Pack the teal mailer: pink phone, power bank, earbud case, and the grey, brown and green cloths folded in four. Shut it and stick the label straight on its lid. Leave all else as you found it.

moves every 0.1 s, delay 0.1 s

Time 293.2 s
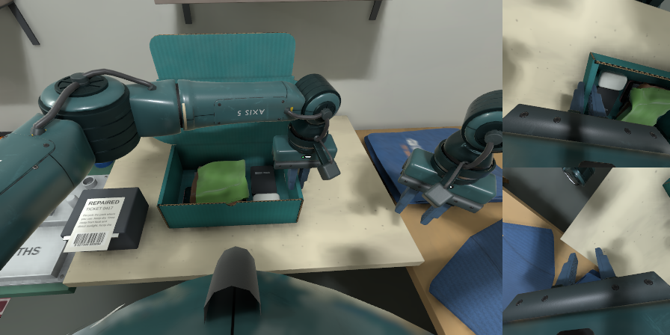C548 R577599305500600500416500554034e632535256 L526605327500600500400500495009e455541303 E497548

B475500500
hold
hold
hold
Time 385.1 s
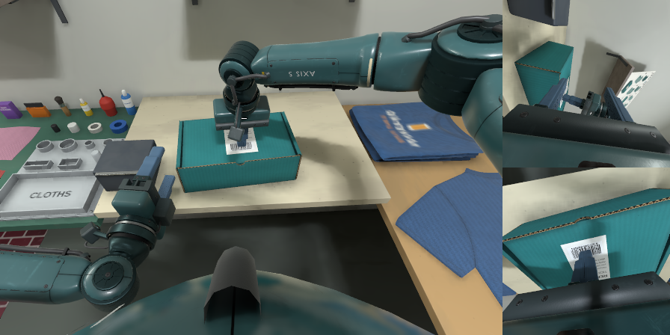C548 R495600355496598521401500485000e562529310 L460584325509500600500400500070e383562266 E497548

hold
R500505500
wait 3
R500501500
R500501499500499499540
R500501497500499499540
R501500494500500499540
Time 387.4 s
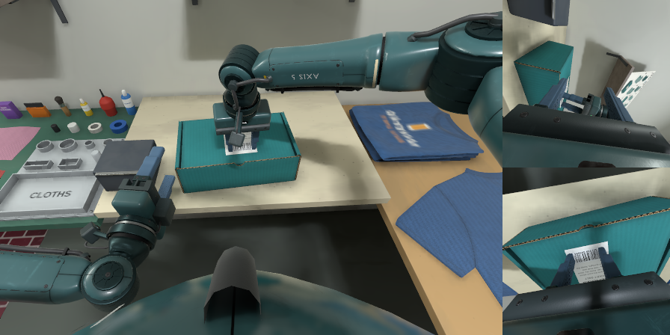C548 R495600352497598520401500484045e563529310 L460584325509500600500400500070e383562267 E497548

R499502508
R499502509
R499501510
R499502510
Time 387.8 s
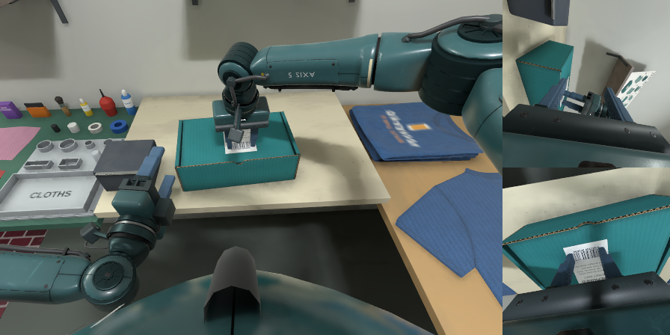C548 R495600355497598520401500484045e562529310 L460584325509500600500400500070e383562266 E497548

R499502511
R499502512
R499501513
R499501513
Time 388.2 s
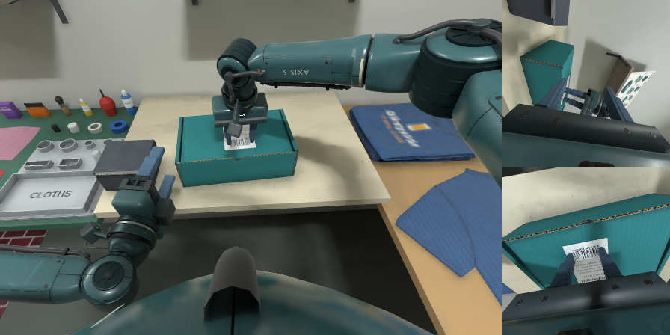C548 R494600359497598520401500484045e559530311 L460584325509500600500400500070e383562266 E497548

R498501512
R498501512
R498502513
R498501513
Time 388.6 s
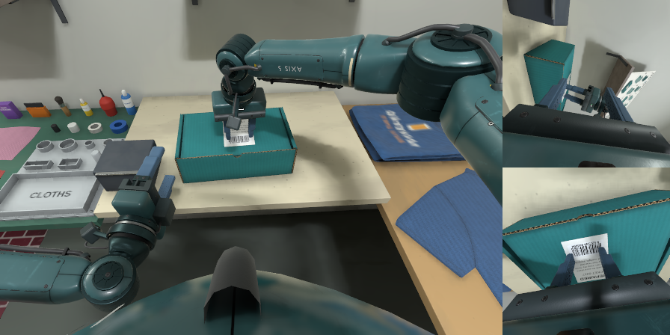C548 R494600364497598520401500484045e555532311 L460584325509500600500400500070e383562266 E497548

R498501512
R499502512500500500500
R499502512
R499502511
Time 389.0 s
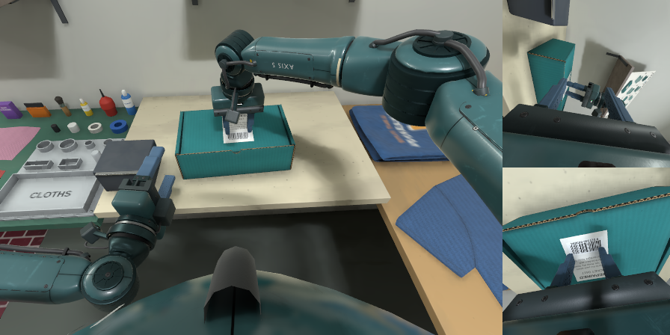C548 R493600369497598520401501484045e551533311 L460584325509500600500400500070e383562267 E497548

R498501510
R498501510
R498502509
R498502508
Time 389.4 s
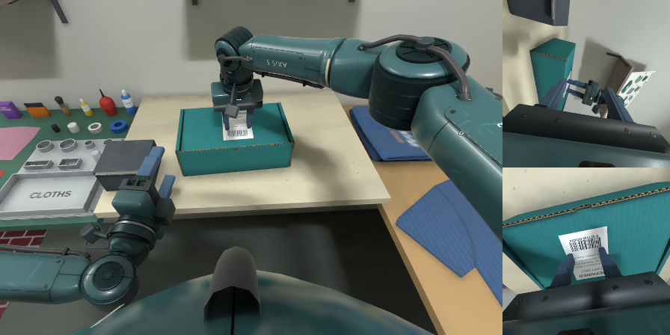C548 R492600372497598520401501484045e547535310 L460584325509500600500400500070e383562267 E497548

R499502507
R499502505
hold
hold
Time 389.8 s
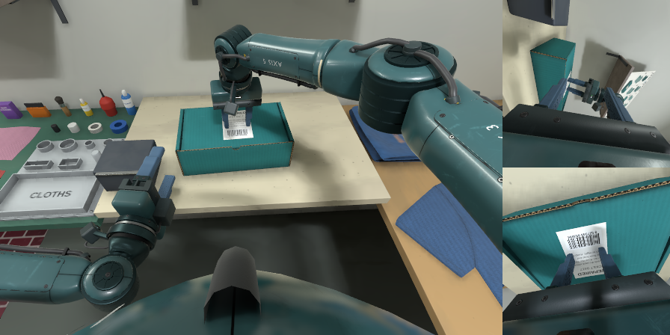C548 R492600374497598520401501484045e545535310 L460584325509500600500400500070e383562267 E497548

hold
hold
R501503502
hold
R501504502
hold
hold
R500505502
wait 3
R500500502
R500498503502500500500
R500495506504501501500
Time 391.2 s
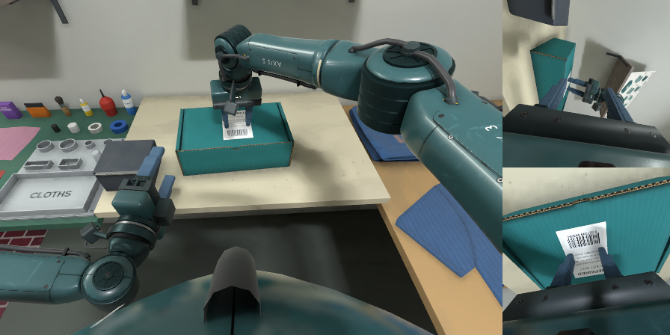C548 R492599374497598520401501484045e545535309 L460584325509500600500400500070e383562266 E497548

R499491507505501501500
R499492511506501501500
R497496514507501501500
R498498517508502501500
